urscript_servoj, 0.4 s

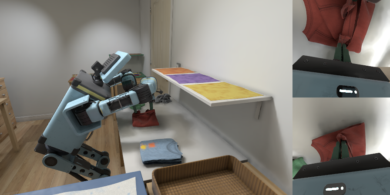R joints 144 10 -99 86 -76 89 79, 529 -12 91, 6 -9 -99, -9 -99 8, 5. L joints 142 17 -91 121 93 -83 99, 404 -3 88, 21 -10 -97, -10 -99 8, 3. Torso joints 274. Base. Camera 213 -1155 598, 22 92 -33, 97 -24 -1
servoj([2.5099, 0.1798, -1.7323, 1.5060, -1.3285, 1.5597, 1.3767]) # right
rq_move(244) # right
servoj([2.4855, 0.3033, -1.5827, 2.1062, 1.6229, -1.4428, 1.7276]) # left
rq_move(249) # left
set_torso([0.274])
set_base([0.000, 0.000, 0.0000])

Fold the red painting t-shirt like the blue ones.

servoj([2.5104, 0.1804, -1.7321, 1.5077, -1.3286, 1.5600, 1.3776]) # right
rq_move(246) # right
servoj([2.4862, 0.3027, -1.5825, 2.1069, 1.6231, -1.4432, 1.7289]) # left
rq_move(243) # left
set_base([0.001, 0.008, 0.0000])
